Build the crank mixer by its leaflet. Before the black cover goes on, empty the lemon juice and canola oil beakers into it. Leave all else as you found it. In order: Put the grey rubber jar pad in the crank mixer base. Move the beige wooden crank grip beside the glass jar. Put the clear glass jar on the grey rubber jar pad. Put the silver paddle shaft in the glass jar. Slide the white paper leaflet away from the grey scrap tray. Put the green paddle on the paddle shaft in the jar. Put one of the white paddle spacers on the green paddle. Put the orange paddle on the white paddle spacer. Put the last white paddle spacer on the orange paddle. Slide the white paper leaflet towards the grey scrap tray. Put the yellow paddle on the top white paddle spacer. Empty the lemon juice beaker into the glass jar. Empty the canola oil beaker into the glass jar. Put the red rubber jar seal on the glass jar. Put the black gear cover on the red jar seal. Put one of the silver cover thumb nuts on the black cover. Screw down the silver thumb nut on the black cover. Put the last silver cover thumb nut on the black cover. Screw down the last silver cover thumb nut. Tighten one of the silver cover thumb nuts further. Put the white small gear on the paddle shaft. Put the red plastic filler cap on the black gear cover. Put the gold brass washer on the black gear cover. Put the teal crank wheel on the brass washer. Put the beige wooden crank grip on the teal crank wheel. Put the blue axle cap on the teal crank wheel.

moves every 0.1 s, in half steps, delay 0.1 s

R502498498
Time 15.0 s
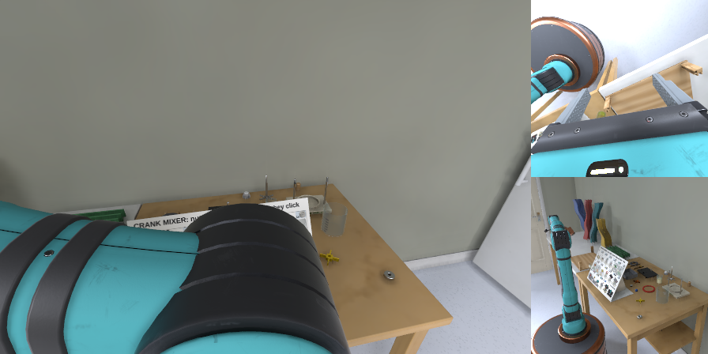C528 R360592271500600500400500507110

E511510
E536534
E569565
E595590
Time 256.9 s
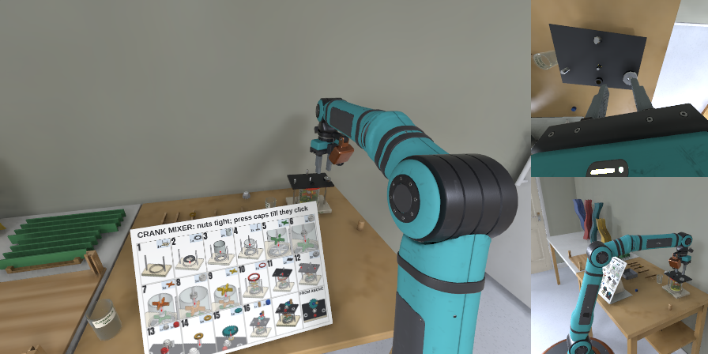C528 R551603459500600500588500548040

R356490462499464502500
R354498462499464502500
R354506461499464502500
R353510462500464500500
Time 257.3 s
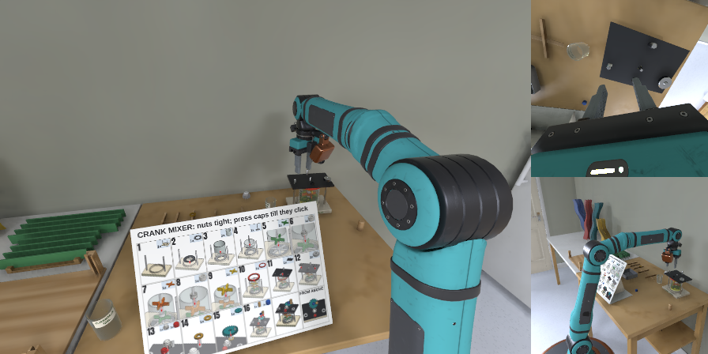C528 R530602454500600500578500563046

R352512461502464501500
R353516461501464501500
R354518461500464503500
R355520462498462501500
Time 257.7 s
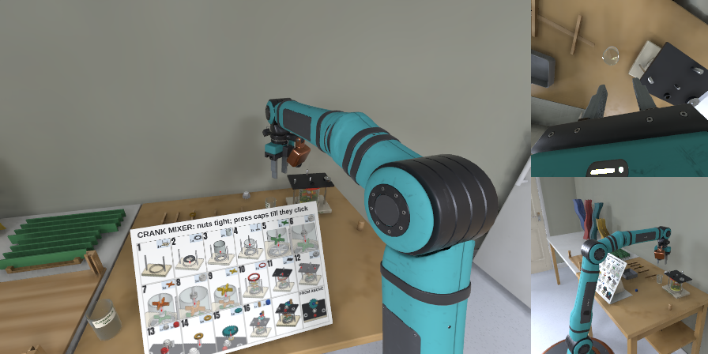C528 R510604449501600500566499575046

R353522463498464501500
R355524464498464501500
R355526463501464502500
R355526462501464502500
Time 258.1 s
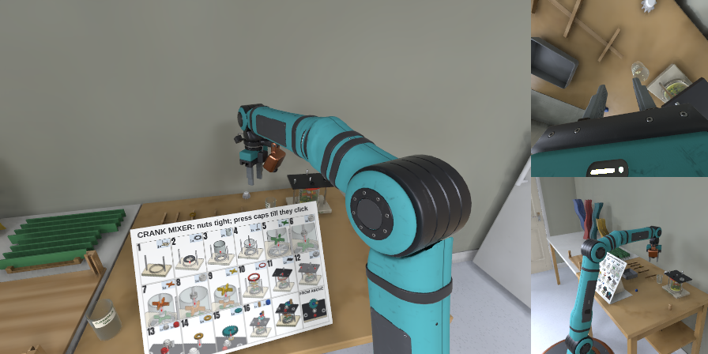C528 R487607444501600500550500586046

R356528462501464502500
R357530462501464502500
R358532462499464503500
R358534463499464503500
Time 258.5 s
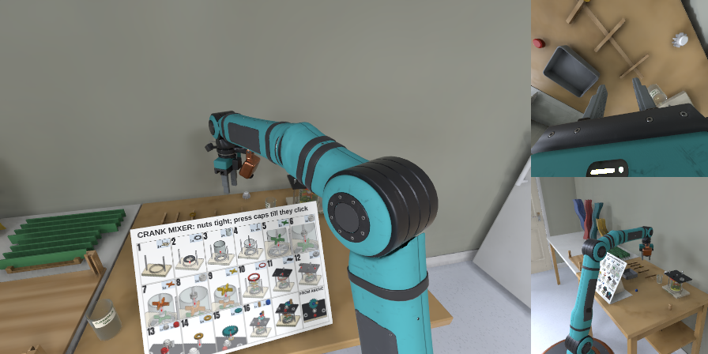C528 R462613437501600500531499595046

R358534463501464502500
R357534463500464502500
R358536462500464500500
R357538462500464500500
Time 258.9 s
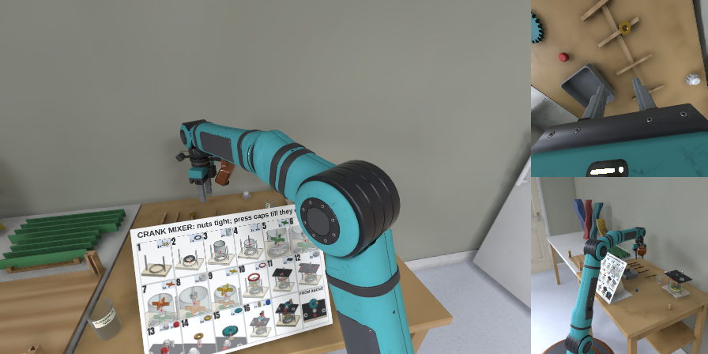C528 R443618433500600500514500599046

R358542461500466500500
R358542462500466502500
R360544462500466502500
R363546464500466502500
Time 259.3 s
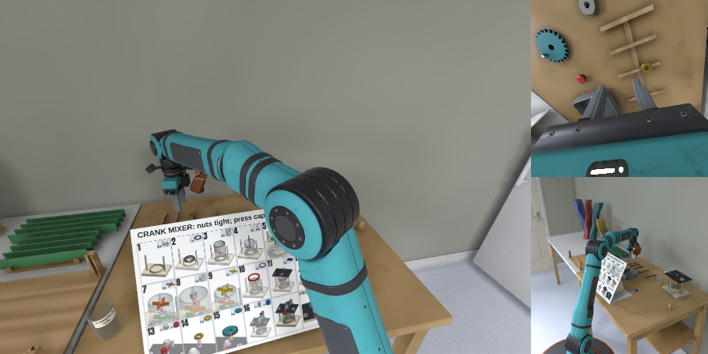C528 R421624427501600500496500600046

R367552464500466502500
R375554467500468502500
R397554473500474502500
R425550479500482502500
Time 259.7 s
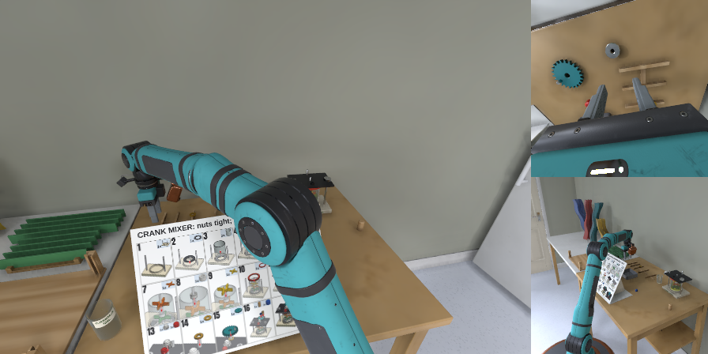C528 R400632422500600500478500597046

R456534486
hold
R493504496500498500500
hold
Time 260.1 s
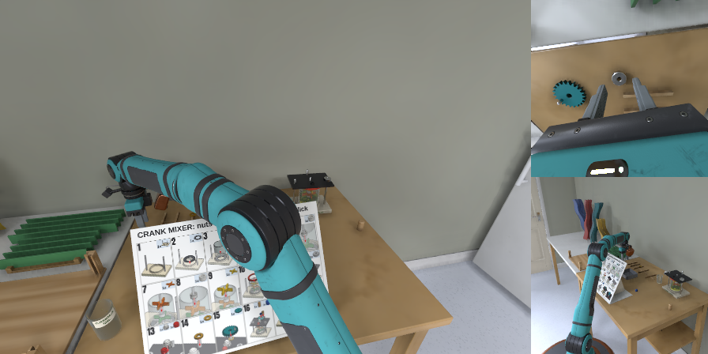C528 R390639420500600500470500595046

hold
hold
hold
hold
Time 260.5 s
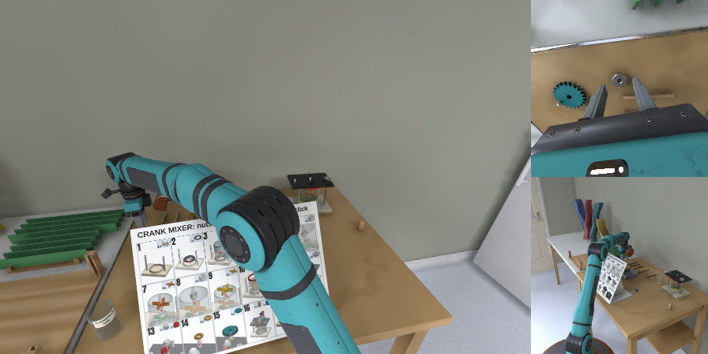C528 R390639420500600500470500595046

R503496499
R504494499
hold
hold
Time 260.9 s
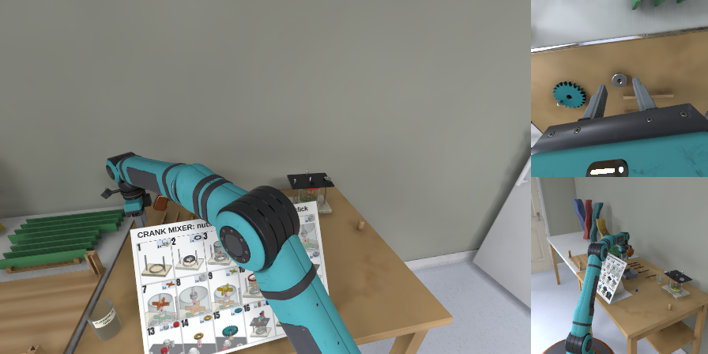C528 R390639420500600500470500595046

hold
hold
hold
hold
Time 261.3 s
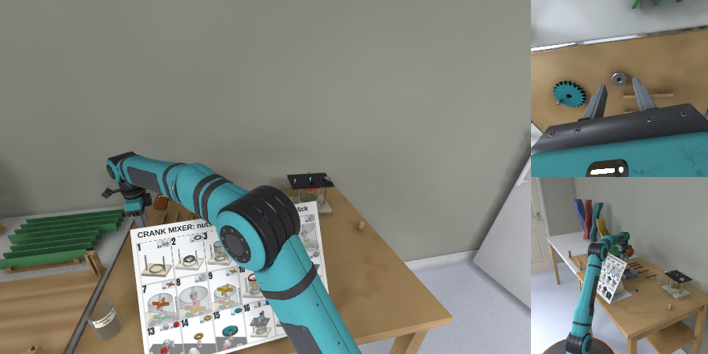C528 R390639420500600500470500595046

hold
hold
hold
hold
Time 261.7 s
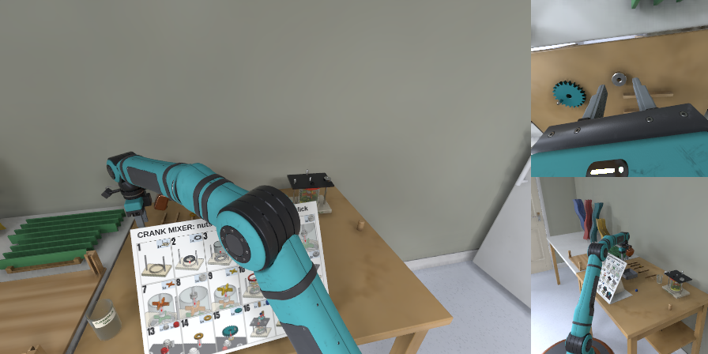C528 R390639420500600500470500595046

hold
hold
hold
hold
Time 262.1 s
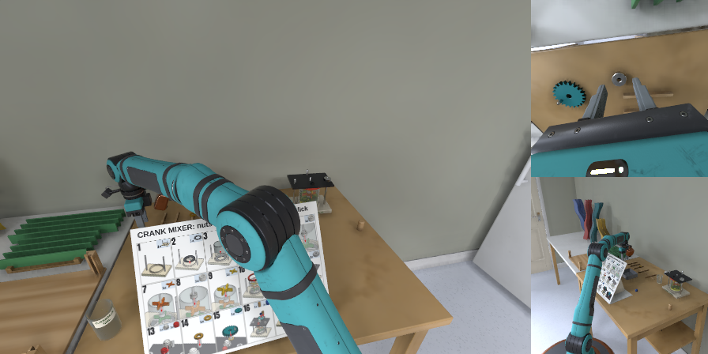C528 R390639420500600500470500595046

hold
hold
hold
hold
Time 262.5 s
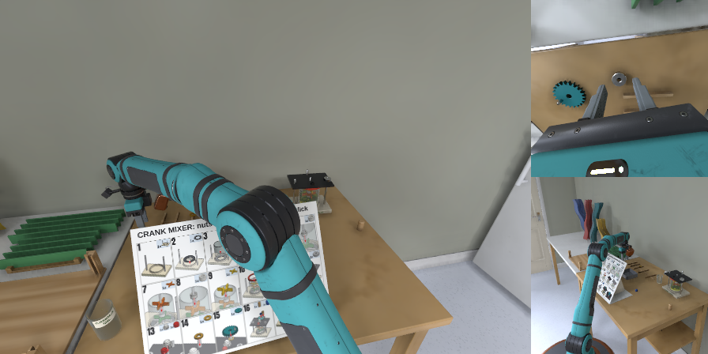C528 R390639420500600500470500595046

hold
R501514496
R503532497
R503548497
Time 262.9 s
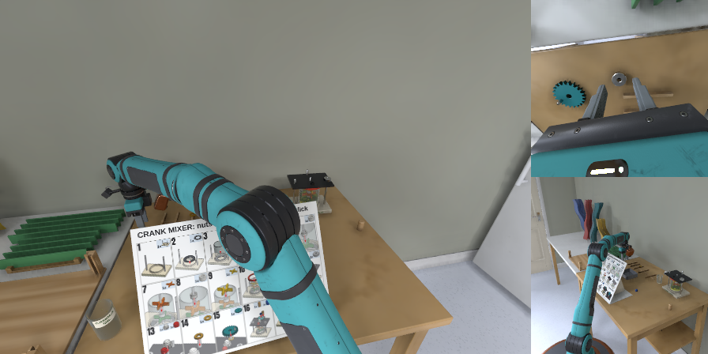C528 R390639420500600500470500595046

R503550499
R501534498
R501518498
hold
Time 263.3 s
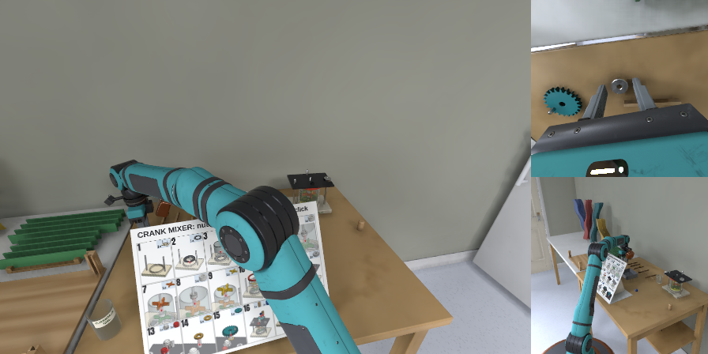C528 R390647420500600500470500595046

hold
hold
R503496499500500500460
R503496499500500500460
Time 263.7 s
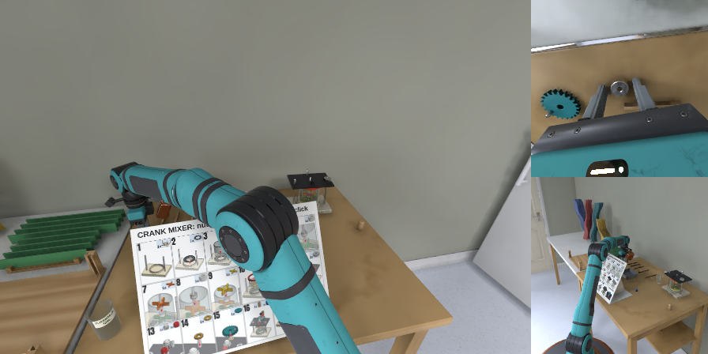C528 R390648420500600500470500595046

R503496499500500500460
R501496498500500500490
R501488498502500501490
R501472498502500501490
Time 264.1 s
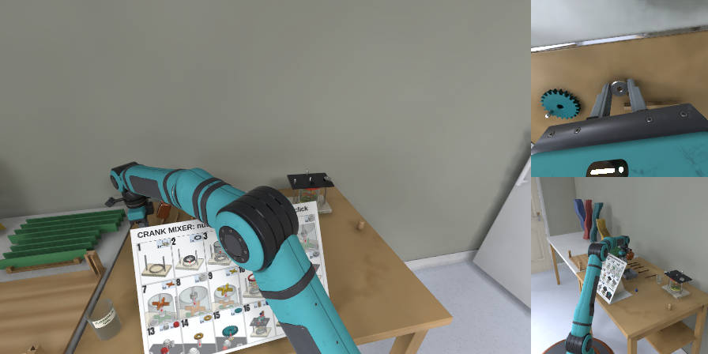C528 R390648420500600500470500595028

R503450499
R503430497
R503424499
R501428498
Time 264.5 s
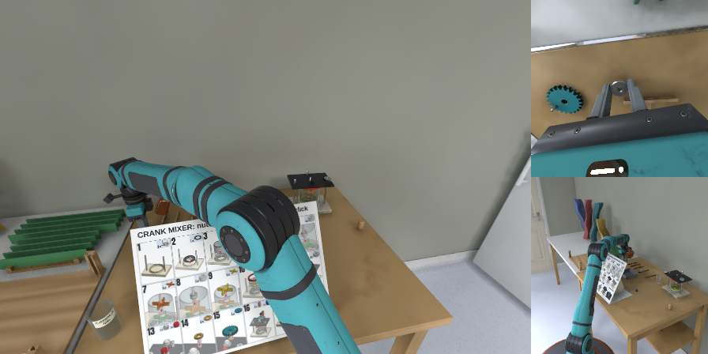C528 R390642420500600500470500595028

R501444498
R501464498
hold
hold
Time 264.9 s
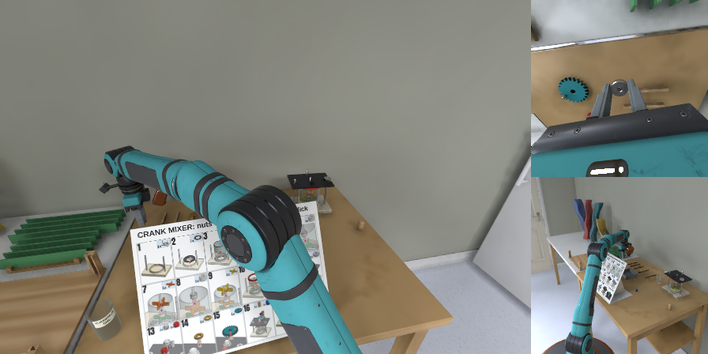C528 R390633420500600500470500595028

hold
hold
hold
hold
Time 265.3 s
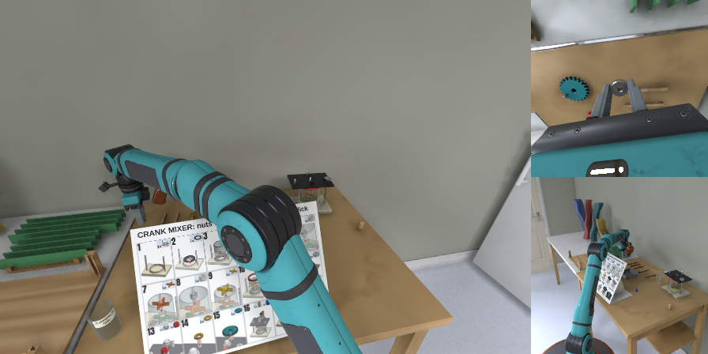C528 R390633420500600500470500595028

hold
hold
hold
hold
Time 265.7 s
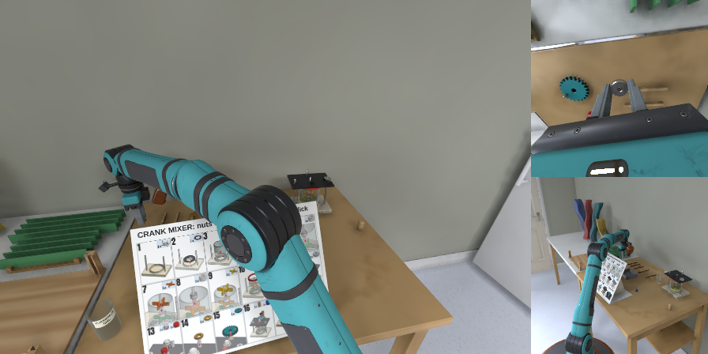C528 R390633420500600500470500595028

hold
R520486502500484500500
R539476508500466500500
R572464518499440502500
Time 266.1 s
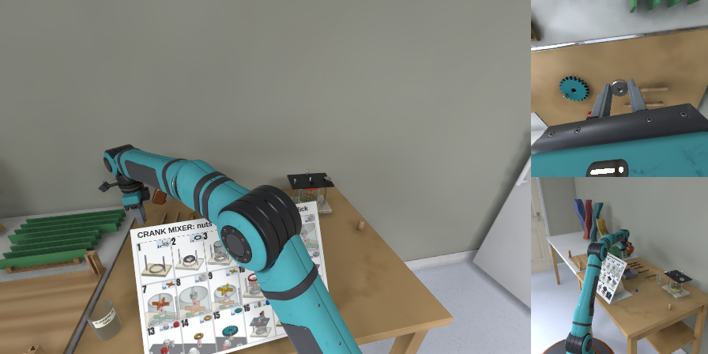C528 R391633420500600500469500595028

R596458524499420502500
R613458528500406500500
R619458529500398500500
R622462530501394498500
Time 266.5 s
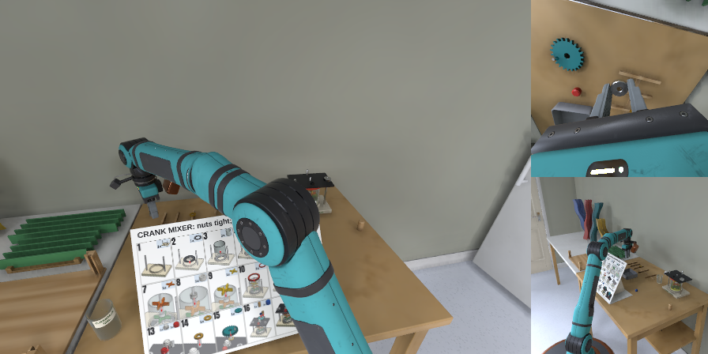C528 R403627423499600500437500577028

R623462530501392499500
R624464531502392499500
R625464531500394500500
R624464531500394500500
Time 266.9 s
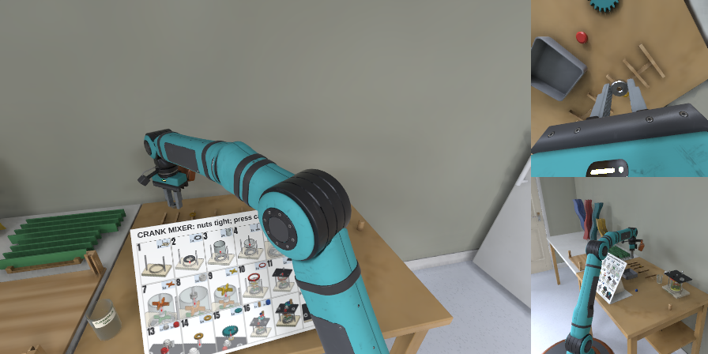C528 R421622428500600500405500531028

R623466531500394500500
R623466531500392500500
R624468531500392500500
R624468531500392500500
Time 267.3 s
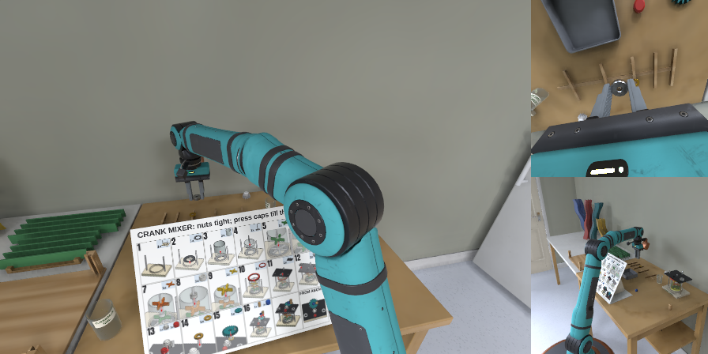C528 R442617434500600500405499469028

R625468532501392498500
R625468532501392498500
R624468530501392498500
R625472531500392500500
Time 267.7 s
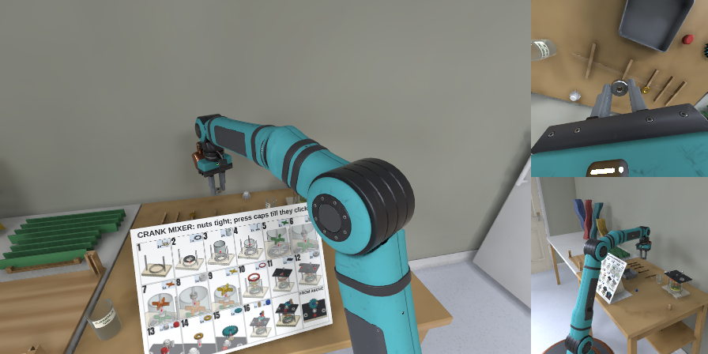C528 R459613438500600500432500427028

R624472531500392500500
R623472532500392500500
R624474530500394500500
R623474531500394500500
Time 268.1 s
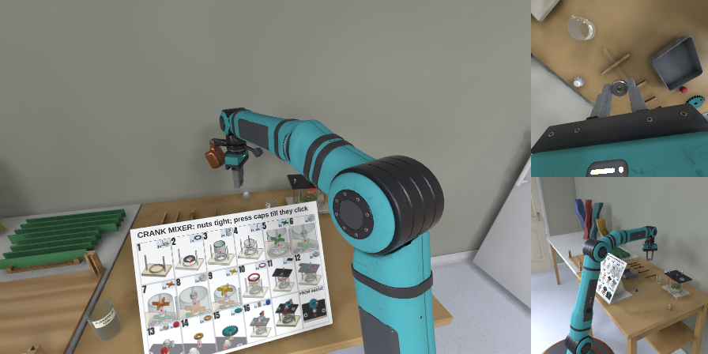C528 R480609444500600500489500401028

R625474531500394500500
R623476531500392498500
R624480533500392498500
R623482531501392498500
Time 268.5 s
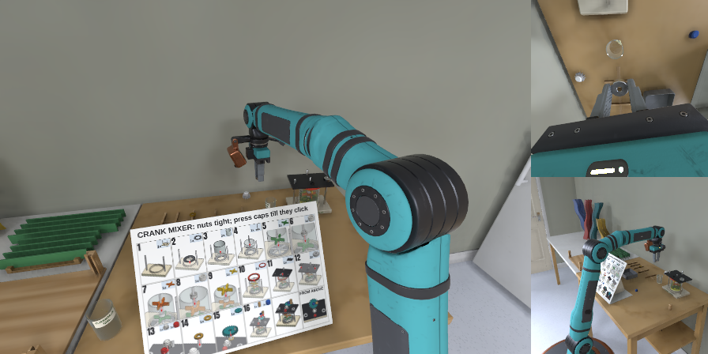C528 R496606449499600500538500407028

R623486531500392500500
R623490532500394500500
R618496529501398499500
R598506524502416499500
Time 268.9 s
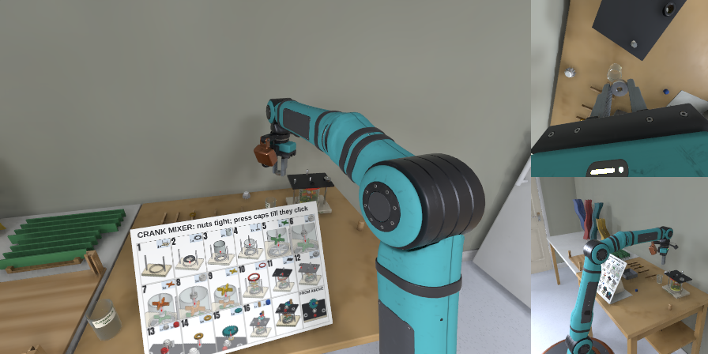C528 R515604454499600500582501443028

R574514516501438497500
R544514509499462498500
hold
R508502500500492500500
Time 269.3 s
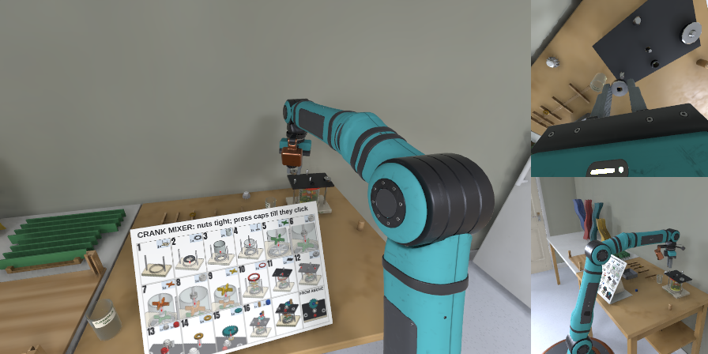C528 R527606457500600500598500478028

hold
hold
hold
hold
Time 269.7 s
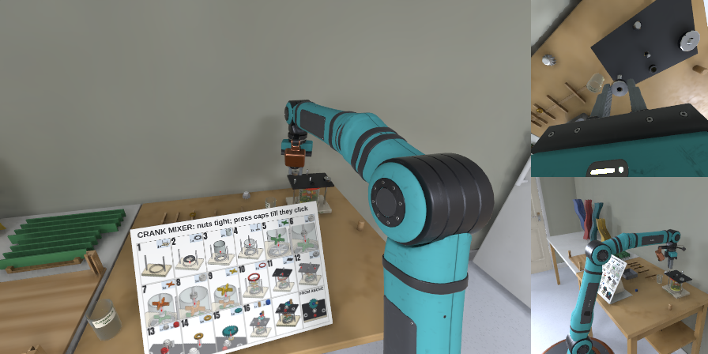C528 R528606458500600500598500481028

hold
hold
hold
hold
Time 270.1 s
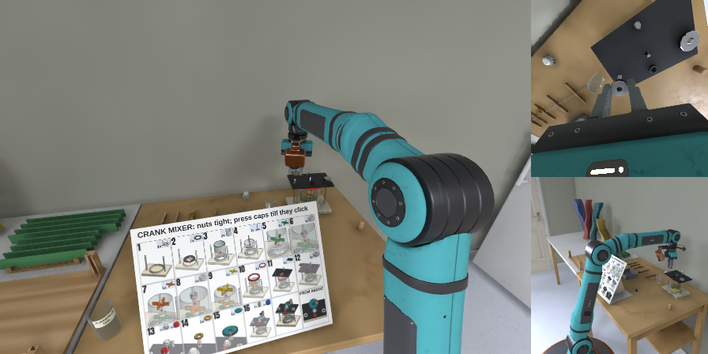C528 R528606458500600500598500481028

hold
hold
hold
hold
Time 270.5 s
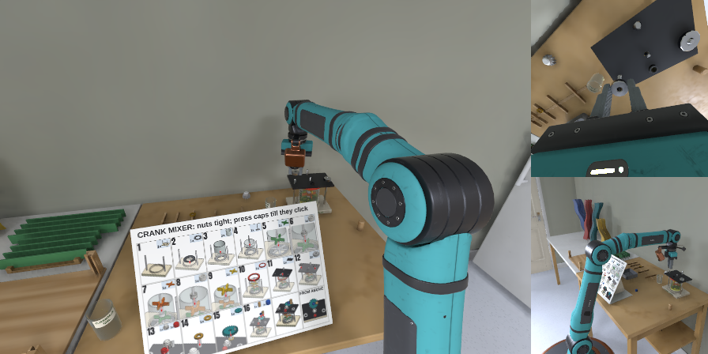C528 R528606458500600500598500481028

hold
R502512498
R502526498
R502536498
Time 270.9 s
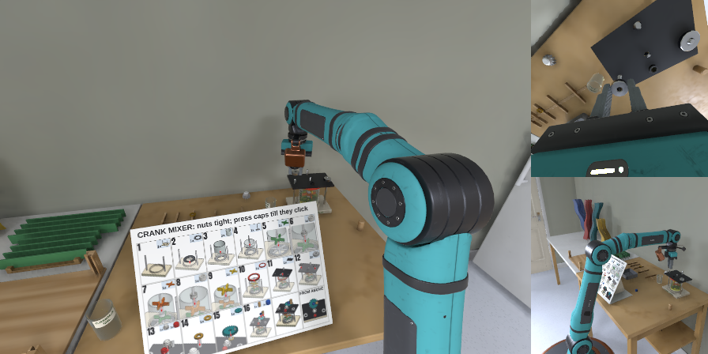C528 R528607458500600500598500481028

R502534498
R502530498
R502526498
R502518498
